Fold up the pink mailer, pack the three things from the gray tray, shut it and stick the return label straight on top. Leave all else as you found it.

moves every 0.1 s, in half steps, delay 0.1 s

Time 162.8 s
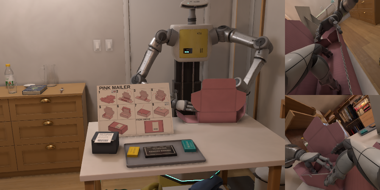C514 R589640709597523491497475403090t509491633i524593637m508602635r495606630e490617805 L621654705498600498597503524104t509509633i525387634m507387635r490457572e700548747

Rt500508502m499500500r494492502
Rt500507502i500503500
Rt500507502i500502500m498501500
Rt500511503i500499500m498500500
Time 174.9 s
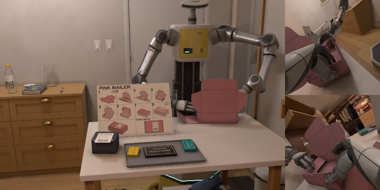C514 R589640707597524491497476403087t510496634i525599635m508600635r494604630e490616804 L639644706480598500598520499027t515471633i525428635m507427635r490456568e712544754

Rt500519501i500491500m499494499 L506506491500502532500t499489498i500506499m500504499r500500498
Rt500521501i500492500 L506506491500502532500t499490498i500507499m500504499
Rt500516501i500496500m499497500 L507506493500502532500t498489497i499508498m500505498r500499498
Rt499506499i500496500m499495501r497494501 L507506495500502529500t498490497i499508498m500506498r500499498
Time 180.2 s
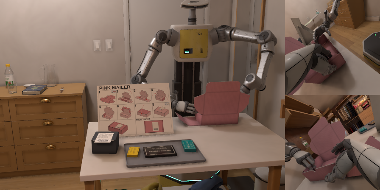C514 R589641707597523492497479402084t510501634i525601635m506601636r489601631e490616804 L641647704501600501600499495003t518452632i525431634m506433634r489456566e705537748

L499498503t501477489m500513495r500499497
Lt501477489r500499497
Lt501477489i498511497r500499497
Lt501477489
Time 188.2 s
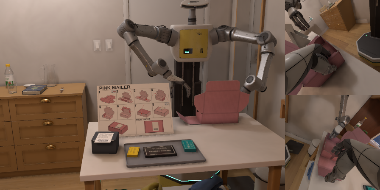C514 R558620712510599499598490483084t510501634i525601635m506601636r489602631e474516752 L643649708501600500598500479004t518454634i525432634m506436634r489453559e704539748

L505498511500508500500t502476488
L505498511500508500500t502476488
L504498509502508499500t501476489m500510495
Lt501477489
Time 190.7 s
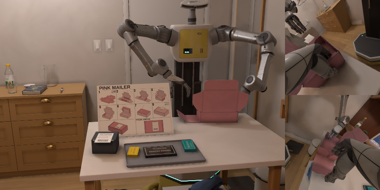C514 R558620712510599499598490483084t510501634i525601635m506601636r489602631e474516752 L644650709500600499596500473028t515469634i525422635m507427635r489455560e704539748

Li500501500r500501516
Li500502500r500500515
Li500503500r500499515
Lr500498514
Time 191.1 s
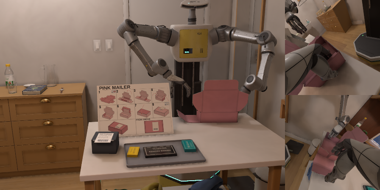C514 R558620712510599499598490483084t510501634i525601635m506601636r489602631e474516752 L644649709500600498596500474029t515471634i525424635m507428635r489458567e705539749

Li500503500
Lr499497513
Li500502500r499497513
Lr499496513
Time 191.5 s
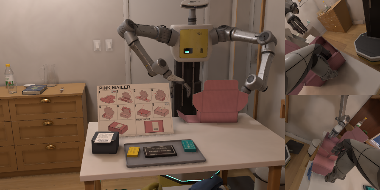C514 R558620712510600499598490483084t510501634i525601635m506601636r489602631e474516752 L645648709499600498597500474027t515471634i525427635m507428635r489458570e706539749

hold
L499518506
L497510507
L497502507
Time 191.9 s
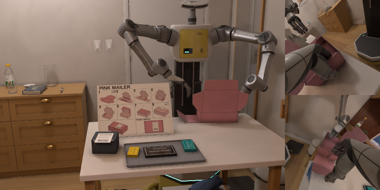C514 R558620712510600499598490483084t510501634i525601635m506601636r489602631e474516752 L645648709499600498597501474027t515471634i525427635m507428635r489457573e706539749

L497492507
L496480505505500497500r499497508
L497468502503496498500r500499503
L496456498502488499500r500501497
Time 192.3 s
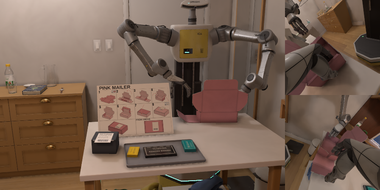C514 R558620712510600499598490483084t510501634i525601635m506601636r489602631e474516752 L644645709500600500597500474027t515471634i525427636m507428635r488454582e706536749

L497444495502476499500r501503492
L483440490502470499500r501502492
L455448484500474500500r500501494
L428472484500482500500e459480475
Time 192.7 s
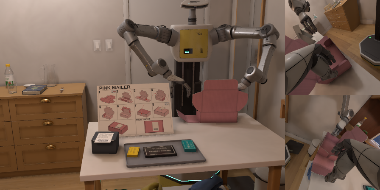C514 R558620712510600499598490483084t510501634i525601635m506601636r489602631e474515752 L642634707501600501600499491027t515471634i525427635m507428635r490457574e708528750

L415504483500490500500r500500498
L426538488
L455572494
L486588500
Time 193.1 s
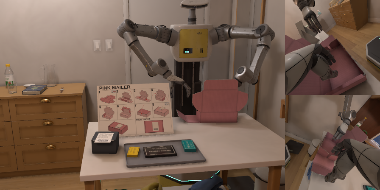C514 R558620712510599499598490483084t510501634i525601635m506601636r489602631e474515752 L626637704501600502600499497027t515471634i525427635m507428635r489457571e698528744

L501582504
L503566505
L502552503
L501538502
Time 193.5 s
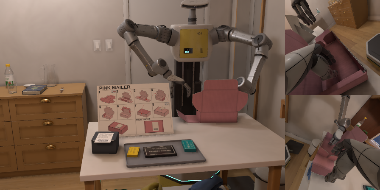C514 R558620712510600499598490483084t510501634i525601635m506601636r489602631e474515752 L626653704501600501600499497027t515471634i525427635m507428635r489457571e695542743

L502524503
Lm500499500
Lt500498500i501500500
Lm500498501
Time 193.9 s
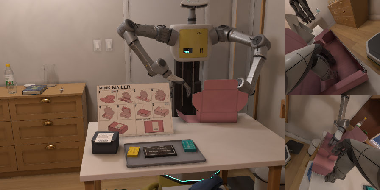C514 R558620712510599499598490483084t510501634i525601635m506601636r489602631e474516751 L625654704501600501600499497028t515472634i525428635m507429635r489457571e694544743

Rt500502500i500502500 L504524502i501499501
Rt503520503i501514496m500508500r500502500 Lt500497500m500498501
Rt509553499i502531488m500527498r499513498
Rt514579484i503540479m499543490r496530493 Lt501496500
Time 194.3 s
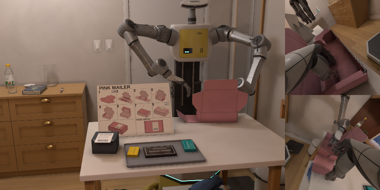C514 R558620712510599499598490483080t512512636i525610633m506606636r489603631e474516751 L625654704501600501600499498028t515473634i526429635m507429635r489457571e694544743

Rt517583464i503534478m498548481r494546479
Rt512554468i502520485m498532482r494533482 Lm500498501
Rt506525480i501510491m499514489r497516489 Lt501496500i500498501
Rt502507493i500506494m500508492r498509492 Lm500498501
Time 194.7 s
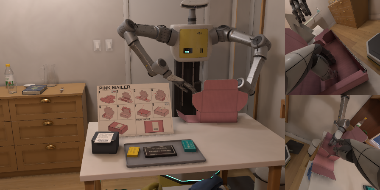C514 R558620712510599499598490483038t529600606i529651610m505659618r482648613e474516751 L625654703501600501600499498028t515472634i526429635m507428635r489457571e694544743

Rt501503497m500506493r499507494 Lt501495500
R499510498501498502500r499505494
R491534494500494507500 Li500498501m500498501
R483564490501490512500 Lm500498501
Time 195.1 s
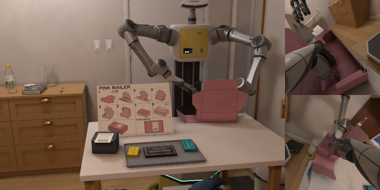C514 R557622712509600499598491484039t530604602i528655605m505665610r481656606e475516751 L625654703501600501600499497027t515472635i526428636m507428635r489457571e694544743

R475588485501486516500 Lt501495499
R477600487501484519500 Li500497500
R489600488502486518500
R511582488501490516500
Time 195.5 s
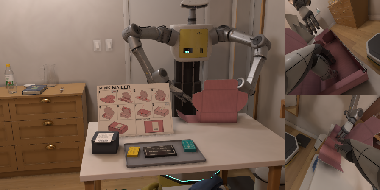C514 R552642709497600501600503495039t530605601i528655605m505665610r481656605e485526742 L626654703501600501600499497028t515471634i526428635m507428635r489457571e694544743

R542548493 Lm500498501
R563516496m500499502
R568506500m503497505 Lt501494499i500498501
R548498499m502498503r500499501
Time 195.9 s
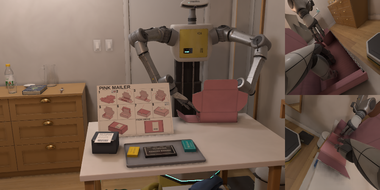C514 R561649708493600501600507496040t530605601i528655605m504666609r481656605e493530737 L626654703501600501600499497028t515471634i526428635m507427635r489457571e694544743

R499490498i500499500m501499500
R452484501r501500500
R425486503501500497500i501501499r500501500 Lm500499502
R414494506501500494500m500501500
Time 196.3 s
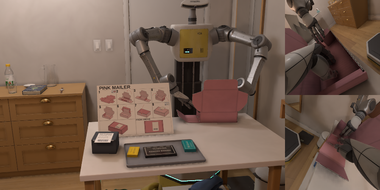C514 R557646708493600500600507497039t530605601i529654605m505665610r481656605e491528739 L626654703501600501600499497028t515471634i526428635m507427635r489457571e694544743

R407510506500502490500 Lt501494500
R402520506499502488500
R398526507501502487500 Li500498501
R398528507500502486500
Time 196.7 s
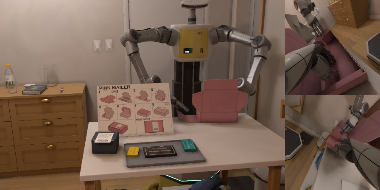C514 R537649710501600500600499496040t530605601i529655604m505666610r481656606e476533749 L626654703501600501600499497027t515471635i526428635m507428635r489457571e694544743

R399532509500504486500 Lt501494499
R417538506499504488500r500500499 Lm501498501
R458552502500502493500
R503556501
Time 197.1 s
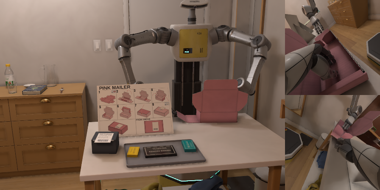C514 R521657711510599500599490494040t530605601i529655604m505666610r481656605e468542756 L625654703501600501600499497027t515471635i526428636m507428635r489457571e694544743

R540542499
R561518497 Lt501493498
R568504497 Lm500498501
R568496497
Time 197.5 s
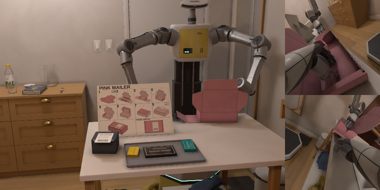C514 R529663711510600500599490494040t530605601i529655604m505666610r481656605e471547754 L625654703501600501600499497026t515471634i526428635m507428635r489457571e694544743

R568490497
R567478498m500501498 Li500496501m500496502
R562462499m500501498 Lt500498500
R558450496i500501498m500502498 Li500495501
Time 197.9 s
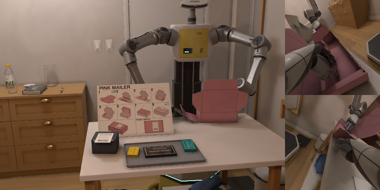C514 R542660710509600500599491493038t530605601i529655605m505663613r481656605e476547751 L625654703500600501600500497023t516468633i526429635m507429635r489457571e694545744

R562454499i499500500m500503496 Lt500499500m500495502
R567466498m500503496
R568482497i500499501m500504496 Lt500500501i500495502
R558492496m500504495 Lt500501501
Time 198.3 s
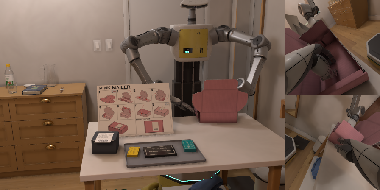C514 R555652710510600500599490493038t530605601i528655604m504662613r481656605e479542747 L625654703500600501600500497023t516468633i526429635m507429635r489457571e694545744

R534496501m500506493 Li500494502m500495502
R509504503m500513484 Lt500500501m500495502
R478506503m501514483 Lt500499500i501491502
R446508503m501514483 Li501490502m500494502
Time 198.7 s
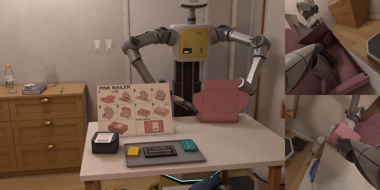C514 R558652710511599500599489493035t530605601i529655605m504658619r481656605e481543746 L625654703501600501600499497025t515470634i525431635m507428635r489457571e694544743

R419516502m501509487e471496522
R406516504m500506490e470496523 Li501490501
R406494504500500500500m500504493e468478524 Lt500501500m500496502
R416470502m500500499e468466524
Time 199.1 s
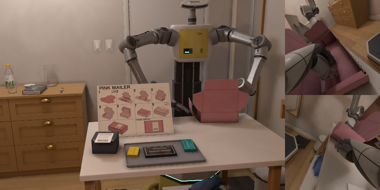C514 R540653710510599500599490494041t530605601i529655605m505668607r481656605e473540751 L626654703500600501600500497026t515470634i525428635m507427635r489457571e694545744

R435464501m500498502e476464519 Lt500501501
R458474502 Lt500501501i502491502
R481488501m499500500
R494498499m500500499 Lt500502501
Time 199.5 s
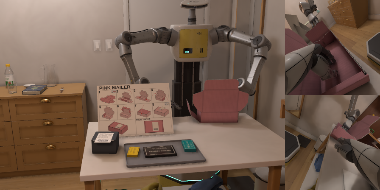C514 R530648711511599499599489494038t530605601i529655605m505663613r481656605e469535755 L626654703501600500600499497026t515470634i525427635m507427635r489457571e694545743

Rm500500499 Li502493502
hold
Rm500505494 Lt500503501
Rm500505494 Lm500496502
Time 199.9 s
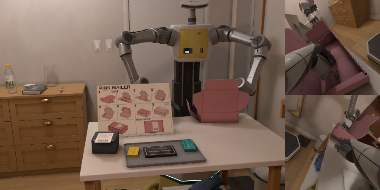C514 R530648711510599500599490494037t530605601i529655605m505660617r481656605e469534755 L626654703501600501600499498026t515470634i526428636m507427635r489457571e694544743

R500498500m500505494
hold
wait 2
Rt500499501i500499501 Lt499503500
Rt496486513i499492509m500498501r500495506 Lm500496502
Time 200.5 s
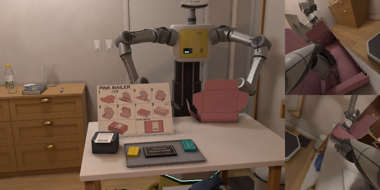C514 R529648711510599500599490494038t530605601i529655605m505663614r481656605e469534755 L625654703501600501600499498026t515470634i526428636m507428635r489457571e694544743

R502500499t489452532i498483517m501488510r502459524
Rt483415534i497466525m502465518r506408512
Rt483404518i498466521m502461515r508397466
Rm501470507r506434444
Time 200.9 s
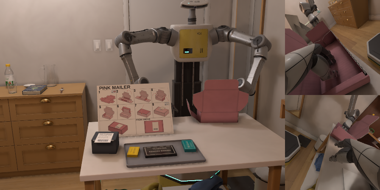C514 R529648711510599500599490494073t517543636i526629627m506637633r485585627e469534755 L625654703500600501600500498027t515471634i526429635m507428635r489457571e694545744

Rt495467496r503480456
Rt498486497m500493500 Li501491501m500495502
Rr500500496
R500494500t500500499i500495501m500494500
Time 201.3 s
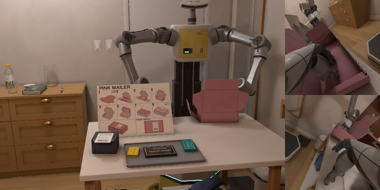C514 R529648711510599500599490494104t509492634i526613635m507615635r490543573e469534755 L625654703500600501600500497027t515471634i526428635m507428635r489457571e694545744

R500482500t501506500i500491501m500493500r500500499
R502470499t501509500i500489500m500490500 Lt500500501i500497501m500499501
R503464501t502510501i500490500m500489500 Lt500494499i500502500m500503499r500500498
R503462501t502510500i500490500m500489500 Lt501490497i499505499m500505498r500500497
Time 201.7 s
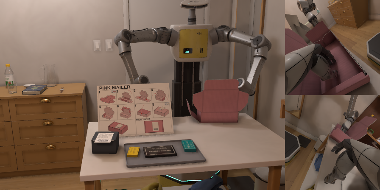C514 R529644711510599499599490494088t510499633i526602635m507605635r489543572e468531756 L625654703500600500600500497027t515471634i526428635m507428635r489457571e694545744

R502462499t502511500i500490500m500490500e495476506 Lt501489497r500500497
R506464498501500497500t502511500i500489500m500490500e491486511 Lt501490498r500500497
R514472500500500493500t502510500i500490500m500489500 Lt500494499m500501500r500500497
R526484502500500486500t501504500i500495500m500495500 Lt499499501m500500501r500500497
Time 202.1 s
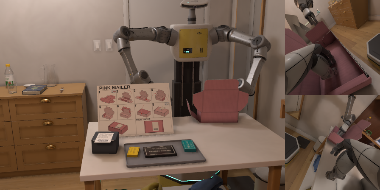C514 R530636710511599499599489493062t512512634i526589636m507591635r489543571e467526758 L624654703500600501600500497014t517462632i525431634m507433633r489457567e694545743

R532492500499500481500t500503500i500497500m500495500 Lt499501501i500501501m500499501r500500497
R533504502499500481500t500501500m500499500 Lt499503501i500500501m500498501r500499497
R534508501498500479500t500508499i499495499m500496499r500500498 Lt499505501m500497501
R536508500498500479500t500501500i499500500m500499500r499500500 Lt498506502i500499501r500498500
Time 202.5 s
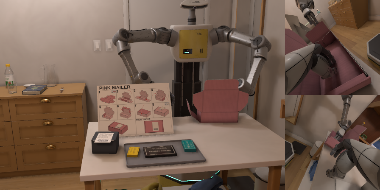C514 R536635711523597499597477494053t513516634i526584636m507586635r489543571e465531759 L625654703499600501600501497013t517461632i525431634m507433634r489456563e694546744

R534508501500502478500i500501500 Lt498507502r500500502
R534506501498502479500r500500501 Lm500497501r500500503
R534506501497500478500 Lt498508502i500498501m500497501r500501503
R536508500497500478500 Lr500501503
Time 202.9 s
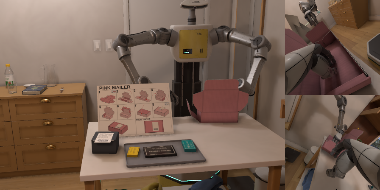C514 R544636711538593498592462494051t513517634i526584635m507585635r489543571e464539760 L625654703499600501600501497014t517461632i525431634m507432634r489455565e694546744

R537508501498500479500 Lm500497501r500501503
R537508501498502479500
R537508501498502479500 Lr500500502
R544512501498500482500 Lt498509502
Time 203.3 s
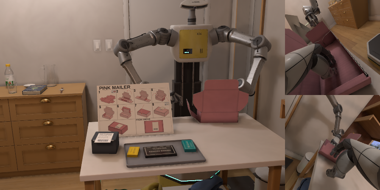C514 R551638711551586497585449494051t513517634i526584635m507585635r489543571e465548761 L625654703499600501600501497014t517461632i525431634m506431634r490457569e694546744

R557514498499500491500
R568508497499500496500
R571488497
R569476499
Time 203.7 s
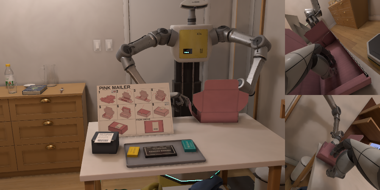C514 R563640710557582497582443494051t513517634i526584635m507585635r489543571e469556759 L625654703499600501600501497014t517462632i525431634m506431634r489456570e694546744

R567480498 Lr500500501
R567492498e529510478
R565502496
R563506496
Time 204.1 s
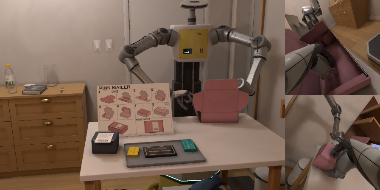C514 R576636710557582497582443494051t513517634i526584635m507585635r489543571e474558755 L625654703499600501600501497015t517462632i525431634m506431634r489456570e694546744

R559510498499500503500
R555508499500500507500
R549506498501500509500
R538506498500500507500
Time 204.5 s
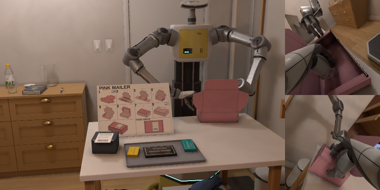C514 R589638709554584497584446494051t513517634i526584635m507584635r489543571e482562750 L625654703499600501600501497015t517462632i525431634m506431634r489456570e694545744

R522504500
hold
Rt500501500
hold
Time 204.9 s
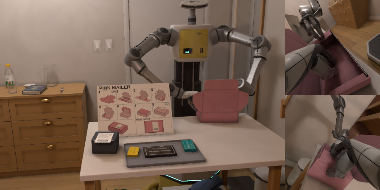C514 R591639709553585497584447494052t513517634i526584635m507585635r489543571e483562749 L625654703499600501600501497015t517462632i525431634m506431634r489456570e694545744

R503502501499500503500t501503500i500497500m500498500
R503502501500500507500t501505500i500495500m500495500
R502502499501500509500t500500501
R502502499502500511500t500499500i500495500
R502504499502500511500t500499500m500495500
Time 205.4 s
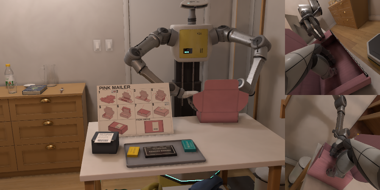C514 R591639709550586497586450494047t513518634i526580635m507583635r489543571e483561748 L625654703499600501600501497015t517462632i525431634m506431634r489456570e694545744

R503504501500500510500t501507499m500497499
R503504501500500510500t501509499r500500498
R502504499501502512500t501509499i499498499m500497499r500500497
R502502499502500511500t500507499i499496499r500500497
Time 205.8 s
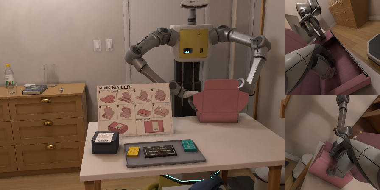C514 R591640709543590497590456494042t514521634i526578636m507580635r489543570e485557746 L625654703499600501600501497015t517462632i525431634m506431634r489456570e694545744

R503502501501500509500t500505499i499495499m500496499r500501498
R504502499501500509500t499504500i500496500r500501498
R504502499501500512500t499504500m500496500
R503504501501500512500t499504500i500497500
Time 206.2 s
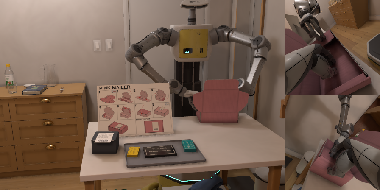C514 R591640709538592498592462493037t514523633i525576635m507578634r489544568e486555745 L625654703499600501600501497015t517462632i525431634m506431634r489456570e694545744

R503504501500500510500t499505499i500496499m500497500
R503504501501500509500t499505499i500496499m500496499
R503504501502500511500t499505499
R504504499501500512500t498504500i500497500r500500499
